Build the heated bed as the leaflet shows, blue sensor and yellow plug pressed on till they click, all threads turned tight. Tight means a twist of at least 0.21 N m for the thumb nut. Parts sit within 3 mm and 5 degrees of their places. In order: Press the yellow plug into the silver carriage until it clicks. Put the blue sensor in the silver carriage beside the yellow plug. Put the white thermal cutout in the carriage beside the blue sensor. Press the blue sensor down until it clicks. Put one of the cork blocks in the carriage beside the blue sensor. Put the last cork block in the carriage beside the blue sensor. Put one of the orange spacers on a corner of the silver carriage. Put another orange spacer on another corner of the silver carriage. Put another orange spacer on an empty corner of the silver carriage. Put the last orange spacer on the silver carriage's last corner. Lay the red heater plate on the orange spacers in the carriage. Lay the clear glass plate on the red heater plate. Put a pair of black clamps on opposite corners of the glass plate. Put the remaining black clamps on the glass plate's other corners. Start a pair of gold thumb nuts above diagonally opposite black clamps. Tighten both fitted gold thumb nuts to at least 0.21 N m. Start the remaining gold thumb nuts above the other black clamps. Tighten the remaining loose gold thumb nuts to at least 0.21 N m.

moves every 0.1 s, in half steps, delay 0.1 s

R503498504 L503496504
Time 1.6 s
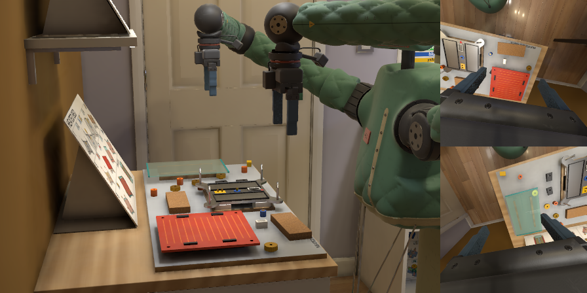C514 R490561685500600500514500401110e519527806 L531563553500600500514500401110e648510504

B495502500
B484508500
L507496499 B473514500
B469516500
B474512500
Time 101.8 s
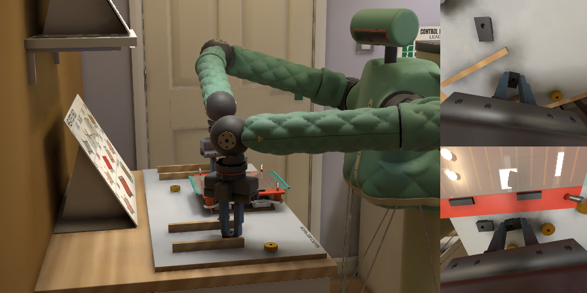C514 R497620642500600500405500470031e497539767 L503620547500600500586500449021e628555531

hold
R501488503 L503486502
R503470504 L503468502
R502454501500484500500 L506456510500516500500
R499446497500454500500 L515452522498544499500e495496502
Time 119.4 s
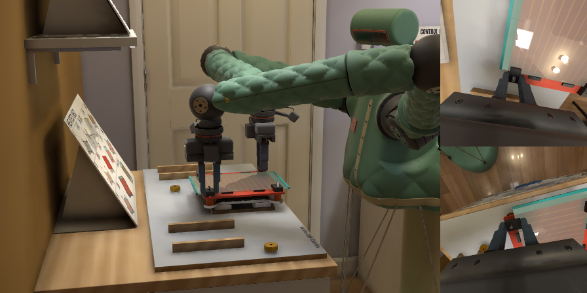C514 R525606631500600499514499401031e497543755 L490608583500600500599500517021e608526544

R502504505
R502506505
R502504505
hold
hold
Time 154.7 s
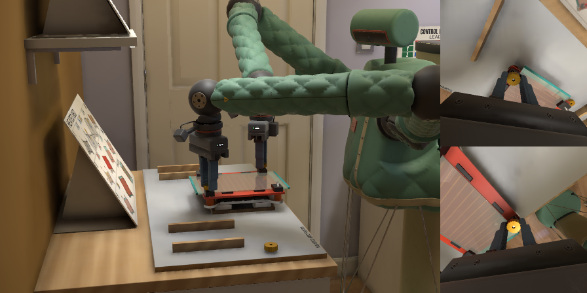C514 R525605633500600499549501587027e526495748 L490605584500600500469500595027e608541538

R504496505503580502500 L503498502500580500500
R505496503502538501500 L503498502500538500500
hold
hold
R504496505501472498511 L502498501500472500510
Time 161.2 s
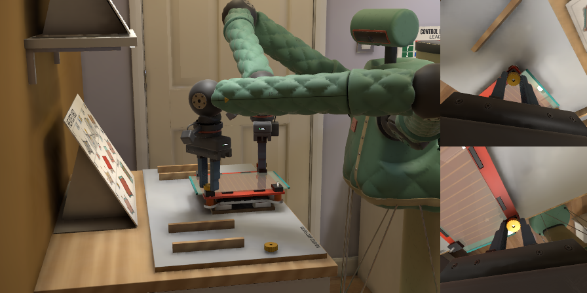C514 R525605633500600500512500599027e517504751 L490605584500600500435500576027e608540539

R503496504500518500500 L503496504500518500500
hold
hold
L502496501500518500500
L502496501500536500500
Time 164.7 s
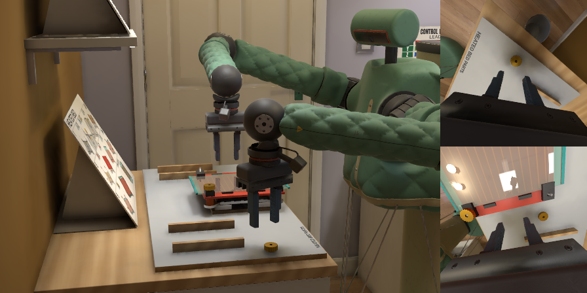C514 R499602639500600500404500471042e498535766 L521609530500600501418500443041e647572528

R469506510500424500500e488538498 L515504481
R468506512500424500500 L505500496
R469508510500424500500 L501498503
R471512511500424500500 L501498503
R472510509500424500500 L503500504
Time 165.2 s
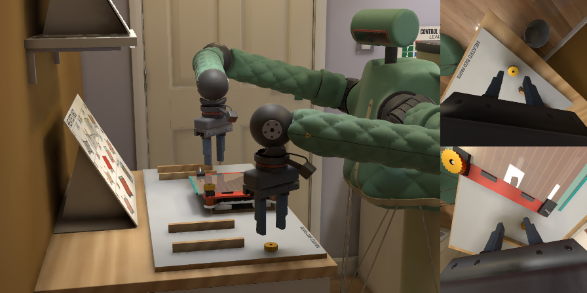C514 R491605641500600500447500415042e495544768 L522611528500600500419500442041e648574528

R473512508498424499500 L503500502
R473514508500424500500e492536493
R472516509500428500500e493532492 L501498503
R469518510500454500500 L501498503
R468522512 L503498504
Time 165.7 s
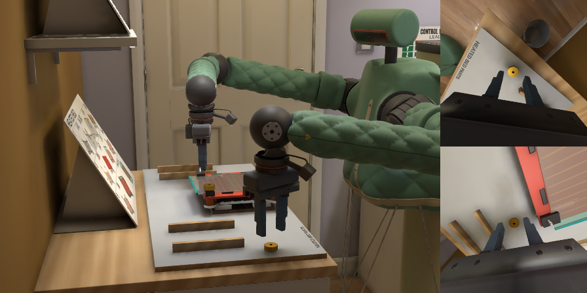C514 R482610643500600500505500400042e493552770 L522611528500600500419500442041e648574528

R480514507
R494502503499500502500 L503498502
hold
hold
hold
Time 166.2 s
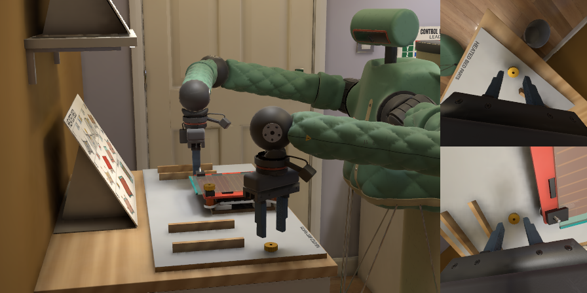C514 R480612644500600500507500400042e492553770 L523612528500600500419500442041e648575528

hold
R501518503 L501518503
R503536504 L503536504
R503542504 L503542504
R503532502 L503532502
R503516502 L503514502
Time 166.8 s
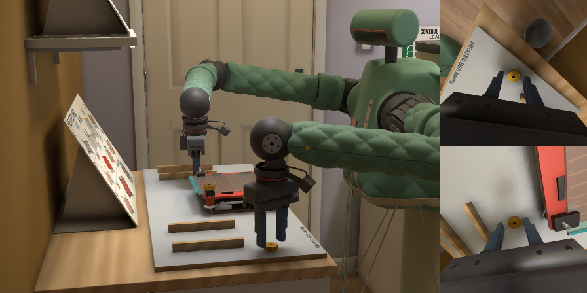C514 R480619644500600500506500400042e492557770 L522619528500600500419500442041e649576528

hold
hold
hold
R499496502500500500460 L501496503500500500460
hold
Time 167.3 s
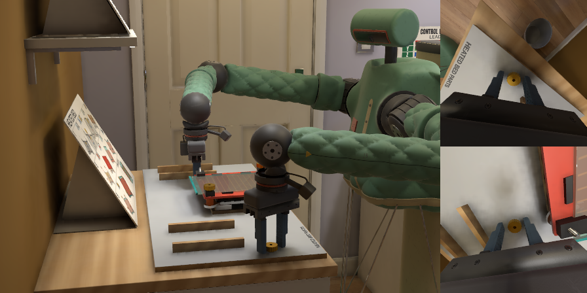C514 R480621644500600500506500400042e491558770 L523621528500600500419500442041e649577528

R502498501
hold
hold
hold
R503494502 L503494502
R503480502 L503480502
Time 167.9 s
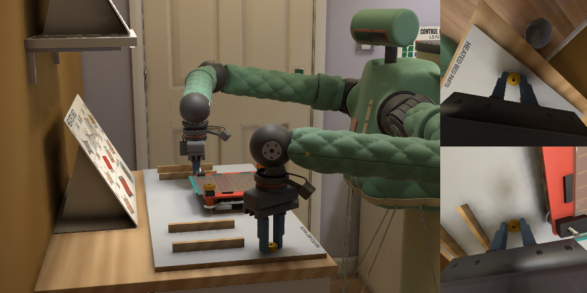C514 R480621644500600500506500400027e491558770 L523621528500600500419500442026e649577528

R503460499500496500500 L502464508500496500500
R503440486498474499500 L507456541498468499500
R507430472498450499500 L512460576498440499500
R510428462500438500500 L516466594500426500500
R511428456500438500500 L518466595502424501500
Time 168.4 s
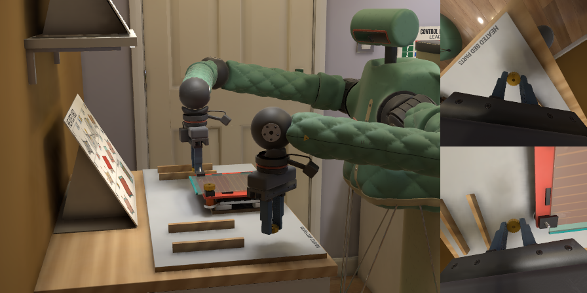C514 R481606638500600500536500407027e493553765 L524612540500600499445499417026e649575528

R512442450500442500500 L517466597502422501500
R513464448500452500500e517494429 L515466596501422498500e481478496
R510492458499470502500 L515466596501422498500e479476500
R506510473 L516468598503420499500e478470502
R503510490 L514464597502422501500e478464502
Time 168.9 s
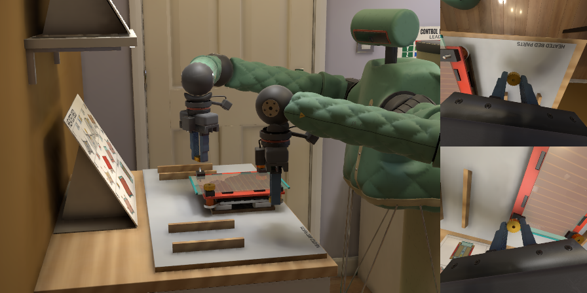C514 R483600626500600500566500425027e496551753 L528604565500600500513500401026e647572528

L516464598500422500500
R503496502 L517468597500424500500
L515474591502430501500
L512488573503456499500
L509500553503482499500
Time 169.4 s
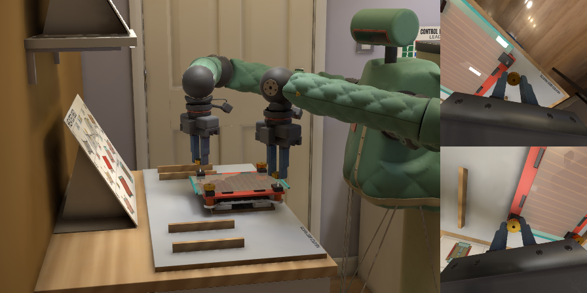C514 R483601626500600500566500425027e496551752 L532598588500600500567500426026e641562529

L505506528
L504506509
L503504504
L501502503
L501500503
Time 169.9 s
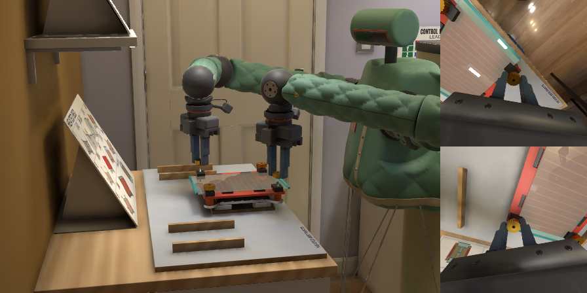C514 R483601626500600500566500425027e496551752 L532601591500600500568500427026e641561529

hold
hold
hold
R501502503 L503500502
R501506503 L503506504
R503508504 L501510503
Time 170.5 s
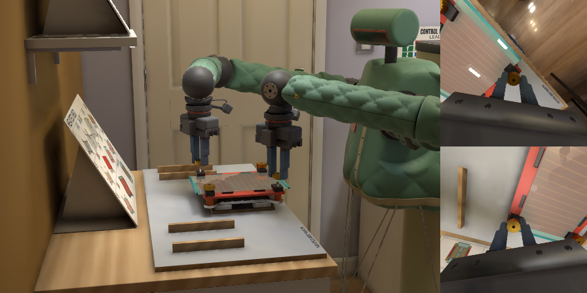C514 R483602626500600500566500425027e496551752 L532602591500600500568500427026e641561529

R503510504 L501510503
R501512503 L502510501
R501512503 L502510501
hold
R503500504
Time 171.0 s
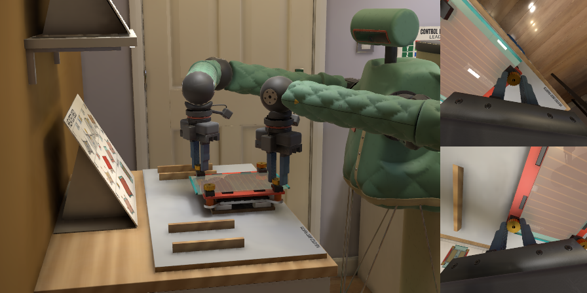C514 R483605626500600500566500425027e495553752 L532605591500600500568500427026e641562529

hold
hold
R503500504500546500500 L502502501500544500500
R503500504500590500500 L502502501500590500500e494508499
R503502504501608498500 L501502503499608502500
R503502504501612498500 L501502503499608502500
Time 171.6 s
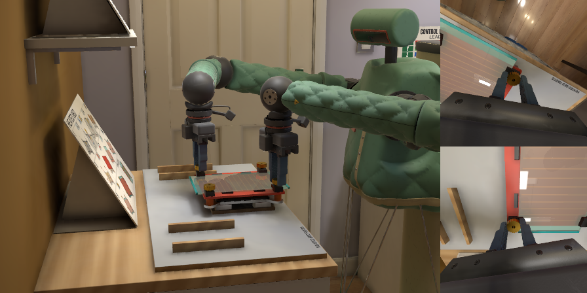C514 R483605626500600499520499402027e496551752 L532605591500600500523500403026e641563529

R503502504502612501500 L501502503500608500500
R503502504502612501500e509482484 L501502503500610500500
R503502504500614500500 L501502503500612500500
R503502504500616500500 L501502503500612500500
R502502505503612499500 L501502503500610500500e494506499
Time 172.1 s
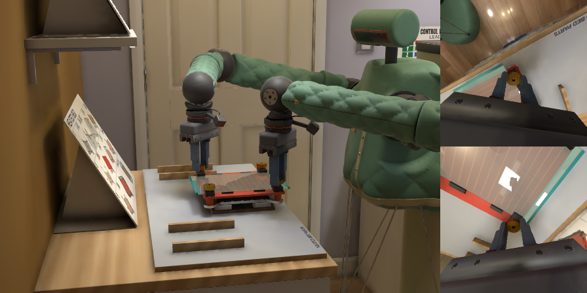C514 R483605626500600499426499433027e498545752 L532605591500600500430500428026e641563529

R502502505503612499500 L501502503500610500500
R502502505502612501500e512476484 L501502503500610500500
R502502505502612501500 L501502503500610500500
R502502505502612501500 L503502504500610500500
R504502505502614501500 L503502504500612500500
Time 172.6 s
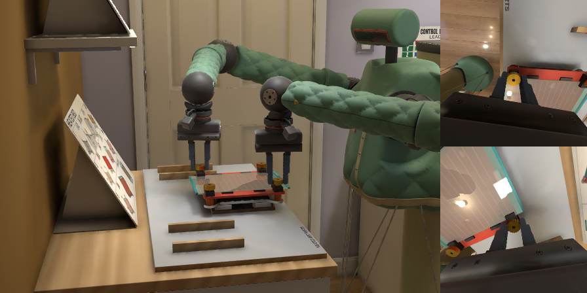C514 R483605626500600499404500528027e500537751 L532605591500600500402500520026e640563529

R504502505502614501500e516474479 L503502504500610500500
R504502505502614501500 L503502504500610500500
R504502505501614498500 L501502503502612501500e496506500
R504502505501614498500 L501502503502612501500
R504502505503614499500 L501502503500612500500
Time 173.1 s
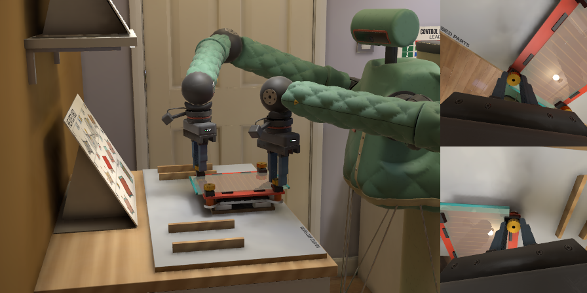C514 R483605626500600499476501597027e504527750 L532605591500600500465500594026e640564529

R504502505502610501500e524468470 L503502504500610500500
R504502505502612501500 L503502504500602500500
R504502505503614499500 L503502504500564500500
R504502505503616499500
R504502505503618499500 L501502503500506500500
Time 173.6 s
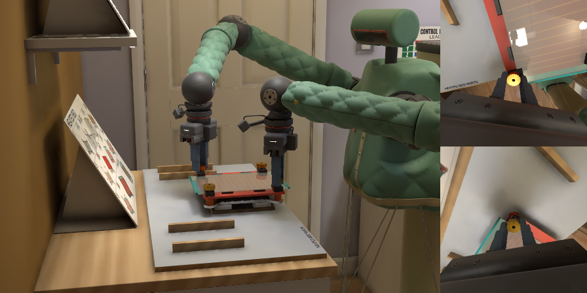C514 R483605626500600500570500571027e511516746 L532605591500600500532500595026e640564529

R503502504503612499500
R503502504502570501500
R503500504500528500500
hold
hold
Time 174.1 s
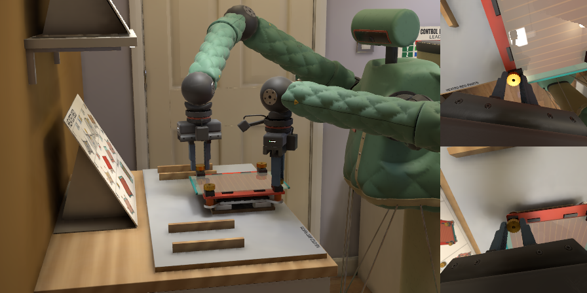C514 R483605626500600500597500525027e516510743 L532605591500600500533500594026e640563529

R501496503 L502496501
hold
hold
hold
R503496504
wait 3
R503496504500496500511 L502496501500496500511
R503498504500472500500 L501498503500472500500
R503500504500446500500 L501502503500444500500
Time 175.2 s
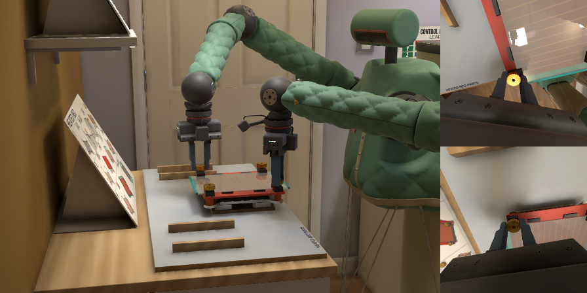C514 R483605626500600500596500528027e515511744 L532605591500600500530500595026e640563529

R503500504500418500500 L501502503500418500500
R503500504500400500500 L503498502500400500500
R502498501500392500500 L503496502500392500500e498504499
R502496501500390500500 L503494504500390500500
R502496501500390500500 L502496501500390500500
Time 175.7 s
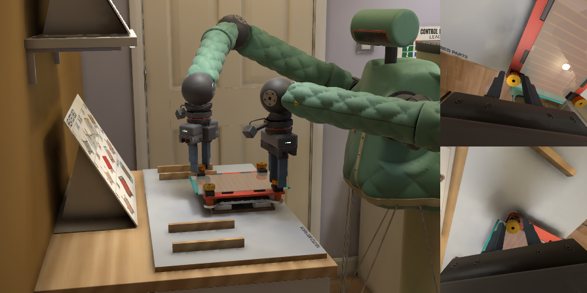C514 R483605626500600500544500590038e508522748 L532605591500600500450500586037e641564529

R503496504500392500500 L502496501500390500500
R503498502500392500500 L501496503500392500500
R503496502498392499500e482546495 L503496504498392499500e492496498
R501496503498392499500 L503498504498392499500
R501496503500392500500 L502498501500390500500
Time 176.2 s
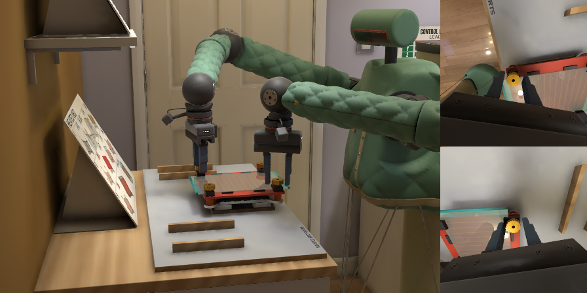C514 R483605626500600500448500586038e503531751 L532605591500600500400500504037e641563529

R502498501500390500500 L501494503500388500500
R503498502500392500500 L503496502500392500500
R503496504500390500500 L501496503500390500500e493498501
R503496504498390499500 L501496503500390500500
R501498503498392499500e492536491 L502496501500392500500
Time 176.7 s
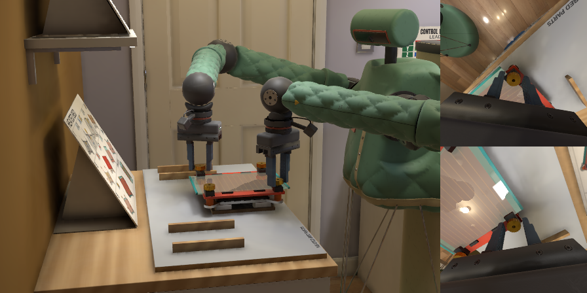C514 R483605626500600500400500502038e499541752 L532605591500600500444500417037e641562529

R502498501500390500500 L503496502500390500500
R502496501500392500500 L503496502500392500500
R503496502500392500500 L503496504500392500500
R501498503498392499500 L501496503500390500500e493496501
R501496503500394500500 L501496503500392500500
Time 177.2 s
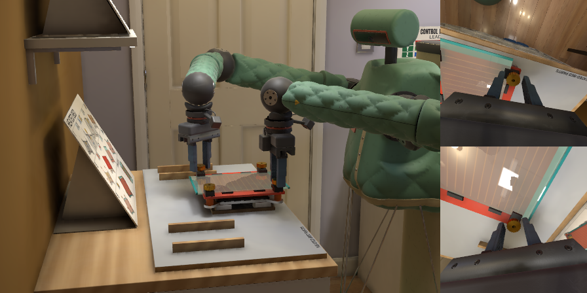C514 R483605626500600500445500416038e497548753 L532605591500600500541500409037e641561529

R501498503500392500500 L502496501500392500500
R504496500500390500500 L503496502500392500500
R503496502500390500500e499524486 L503496504500390500500e493496501
R503496502500390500500 L503496504500388500500
R501496503500392500500 L502496501500390500500
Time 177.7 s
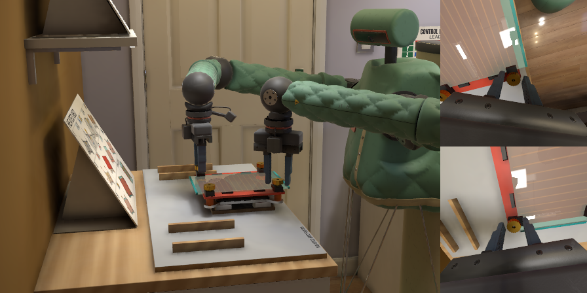C514 R483605626500600500541500409038e495553752 L532605591500600500599500485037e641561530

R501498503500392500500 L502496501500390500500
R503496504500394500500 L501496503500394500500e493498501
R503496504500424500500 L503496504500424500500
R501496503500464500500 L503498502500464500500
R502496501
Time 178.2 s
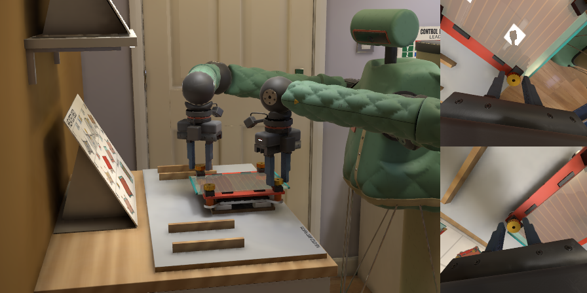C514 R483605626500600500595500470038e495557752 L532605591500600500576500565037e641561530

hold
R503498502500500500463 L501496503500500500463
R501498503500506500500 L501496503500506500500
R501496503500514500500 L501496503500514500500
R501496503500546500500 L502496501499546502500
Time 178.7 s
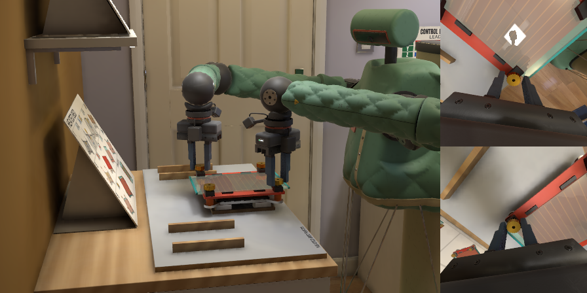C514 R483605626500600500594500466027e495557752 L532605591500600501579499562037e641561530

R503496504500584500500 L503496502499584502500
R501496503500608500500e506486490 L503496504500608500500
R501496503500612500500 L503496504498612499500
R501496503500614500500 L503496504500614500500
R501496503501612503500 L503496504500612500500e494506499
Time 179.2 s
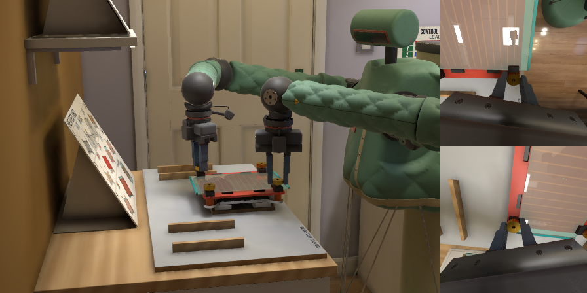C514 R483605626501600500532500405027e496552753 L532605591500600500597500476027e641560530

R501496503502614501500 L503496504500614500500
R501496503500614500500 L503496504500614500500
R500496504502612501500 L503496504500612500500
R500496504502612501500 L503496504500612500500
R502496505502612501500e511478485 L503496504500612500500e491502500
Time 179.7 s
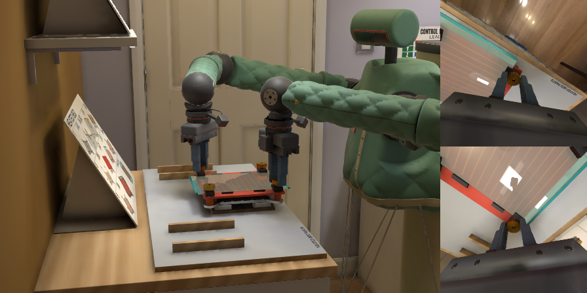C514 R483605626500600500434500425027e497547752 L532605591500600500527500404027e641561529

R502496505502612501500 L503496504500612500500
R502496505502614501500 L503496504500614500500
R502496505502612501500 L503496504500612500500
R502496505502614501500 L503496502500614500500
R503496504502612501500e515474478 L503496502500614500500e493504501
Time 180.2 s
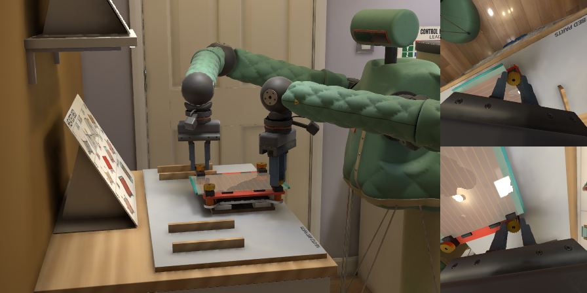C514 R483605626500600500402500518027e499539752 L532605591500600500432500427027e641562529

R503496504502614501500 L503496502500614500500
R502496505502612501500 L501496503500612500500
R503496506502614501500 L501496503500614500500
R503496506502614501500 L501496503500614500500e494502499
R504496505503614499500 L501496503500614500500
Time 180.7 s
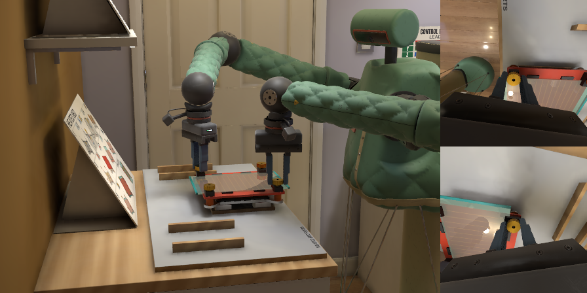C514 R483605626500600499466501594027e503530751 L532605591500600500403500523027e641563529

R504496505503614499500e524468470 L501496503500614500500
R504496505502612501500 L501496503499612502500
R504496505502612501500 L501498503499612502500
R504496505503612499500 L501498503500614500500
R503496504501612498500 L501498503500612500500e494506499
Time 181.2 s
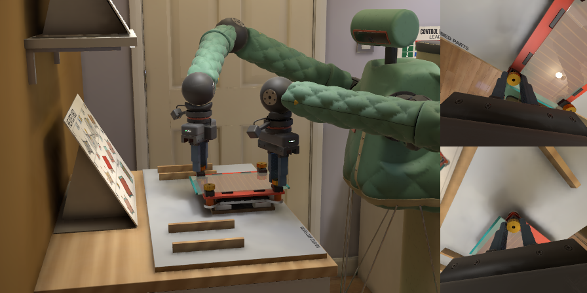C514 R483605626500600500564501577027e510518747 L532605591500600500472500596027e641563529

R503496504501612498500 L501498503500612500500
R503496504503592499500 L501498503500592500500
R503496504502548501500 L501498503500548500500
hold
hold
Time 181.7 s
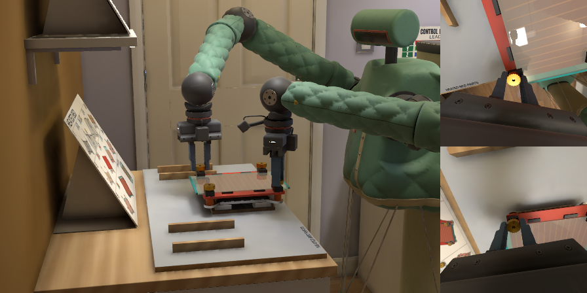C514 R483605626500600500597500524027e515512744 L532605591500600500533500594027e640563529

L501496503500500500500
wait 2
R503496504500500500500
R503496504500498500511 L501496503500498500510
R503496504500480500500 L501496503500478500500
R503496504500454500500 L501496503502452501500
R503496502500426500500 L503496504501424503500
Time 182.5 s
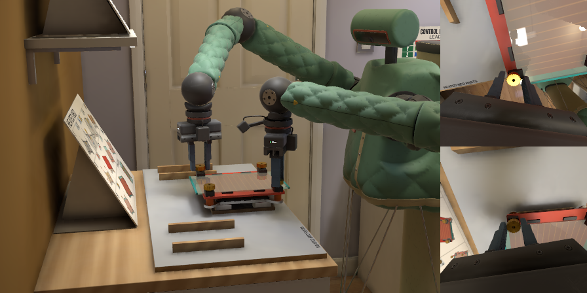C514 R483605626500600500592500539038e514513745 L532605591500600500519500598037e640563529

R502498501500404500500 L503498502500402500500
R502498501500392500500 L503498502500392500500
R501498503500392500500 L501496503500392500500e496500500
R503496504498392499500 L501496503500392500500
R503496504498390499500 L502496501500390500500
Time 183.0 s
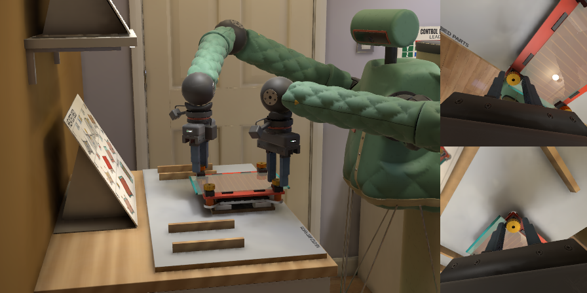C514 R483605626500600500522500598038e506524749 L532605591500600500431500572037e641563529

R503498502500390500500 L503494502498390499500
R503498502500392500500e483546490 L503496502500390500500e493498501
R502496501500392500500 L501498503500390500500
R501496503500392500500 L501498503500392500500
R501496503500392500500 L501496503500392500500
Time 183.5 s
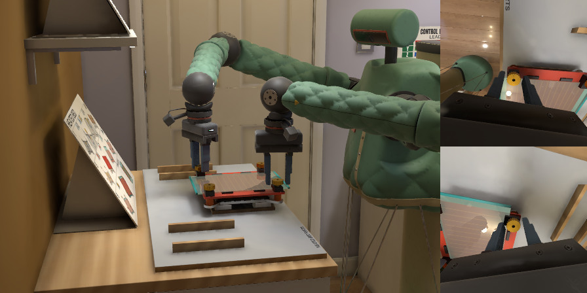C514 R483605626500600501429499570038e501534751 L532605591500600500402500479037e641562529

R501498503498392499500 L503494504500392500500e496500500
R503498502498392499500 L503496502500392500500
R503498502500392500500e491538488 L502498501500392500500
R503496502500390500500 L502496501500390500500
R502496501500392500500 L503496504500390500500
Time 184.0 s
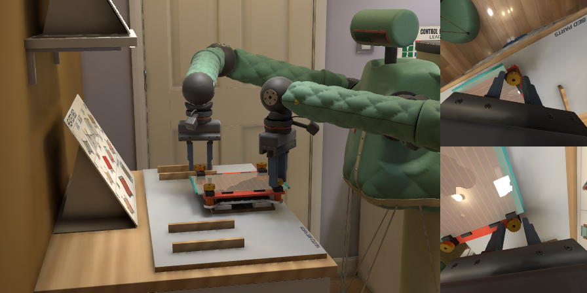C514 R483605626500600500403500478038e498542752 L532605591500600500465500406037e641562529

R501496503498390499500 L503496504500390500500e493498501
R501498503498390499500 L501494503500390500500
R501498503500392500500e496528486 L502498501500392500500
R503498502500390500500 L502496501500390500500
R503494502500392500500 L503496502500392500500
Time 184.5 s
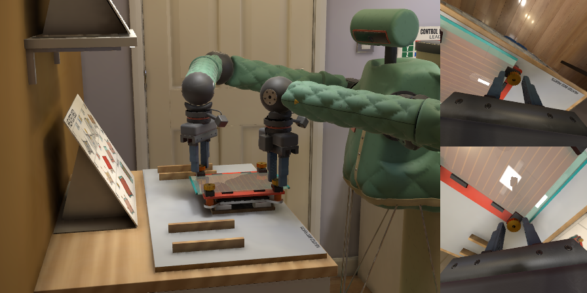C514 R483605626500600500467500406038e496549753 L532605591500600500561500421037e641561529

R502496501500392500500 L503494504500392500500
R501496503500392500500 L503496504500392500500e496498500
R503498502500390500500 L502496501500388500500
R501496503500392500500 L502498501500392500500
R501496503500392500500 L501496503500392500500
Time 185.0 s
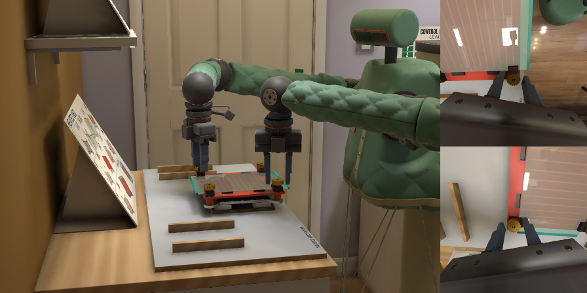C514 R483605626500600500563500422038e495555752 L532605591500600500599500510037e641560530

R503496504498392499500 L503496504499392502500e495496502
R503498502500414500500e501518487 L503496502499412502500
R502498501500456500500 L502498501500454500500
R502496501 L502496501
R503496504500498500500
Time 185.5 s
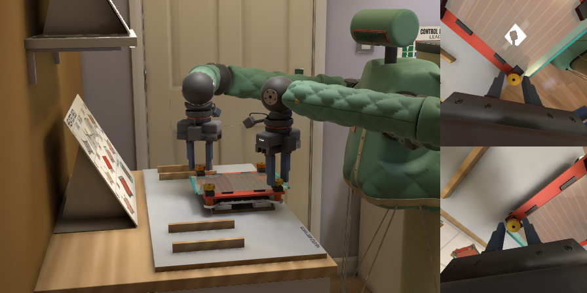C514 R483605626500600500596500471038e495558752 L532605591500600500576500565037e642560530

R503496504
hold
R502496501500504500463 L501496503500504500463
R502496501500512500500 L501498503500512500500
R501496503500534500500 L503498502500534500500
R503498504500572500500 L503498502500572500500
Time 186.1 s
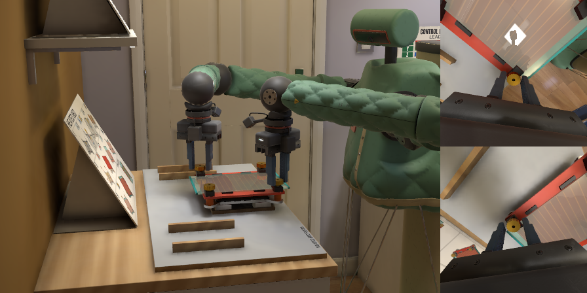C514 R483605626500600500594500465028e495557752 L532605591500600500580500560027e642560530

R503498504500600500500 L503498502500600500500e494506499
R503498504500612500500 L503498502500612500500
R503498504502612501500e507484488 L502498501500612500500
R503498504502616501500 L502498501500614500500
R503498504502614501500 L502498501500612500500
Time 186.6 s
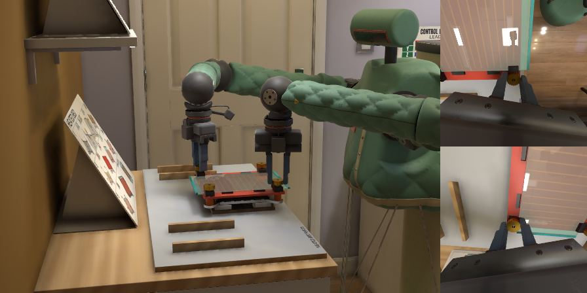C514 R483605626500600500528500404027e496552752 L532605591500600500596500471027e641561530

R503498504502612501500 L502498501499612502500
R503498504502614501500 L501498503499614502500e494506499
R503498504502614501500 L501498503500612500500
R503498504502612501500e510480487 L501498503500612500500
R503498504500614500500 L501498503500614500500
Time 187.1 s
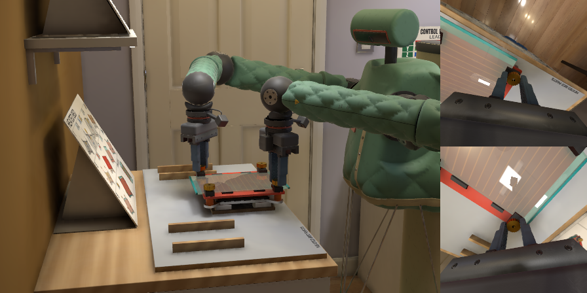C514 R483605626500600500431500427027e497546752 L532605591500600500524500403027e641562529

R503498504500614500500 L501498503500612500500
R503498504500614500500 L501498503500612500500
R503498504502614501500e513478482 L501498503500616500500
R503498504502612501500 L501498503500614500500
R503498504500614500500 L503498504500614500500e494506499
